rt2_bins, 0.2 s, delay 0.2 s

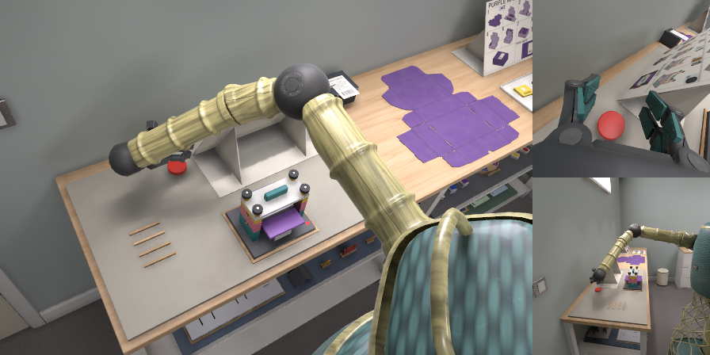R 917 -195 126, 31 -79 -53, -93 -35 -1, 76. Base. Camera 130 248 1097, 43 -46 -78, -65 -76 10

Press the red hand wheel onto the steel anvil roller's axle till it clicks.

0 128 128 122 127 128 128 83 128 128 128
